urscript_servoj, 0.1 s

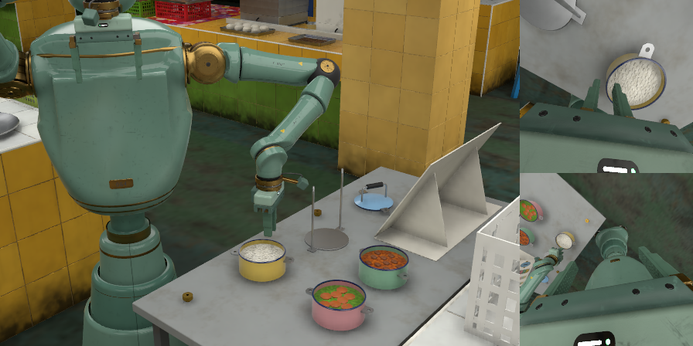R joints 137 10 -91 88 -89 120 -140, 348 9 1328, 0 0 -100, 0 -100 0, 110. L joints 13 85 -52 132 75 -75 -45, 244 367 870, 0 1 -100, 87 -49 0, 23. Torso joints 391. Base. Camera 1684 70 1661, -90 17 -40, 19 98 -1
servoj([2.3896, 0.1744, -1.5840, 1.5381, -1.5601, 2.1018, -2.4518]) # right
rq_move(0) # right
servoj([0.2330, 1.4825, -0.9062, 2.2951, 1.3118, -1.3038, -0.7931]) # left
rq_move(202) # left
set_torso([0.391])
set_base([0.000, 0.000, 0.0000])

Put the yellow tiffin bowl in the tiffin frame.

servoj([0.2208, 1.4296, -0.9181, 2.2615, 1.2716, -1.3140, -0.7586]) # left
set_base([0.000, 0.000, -0.0004])
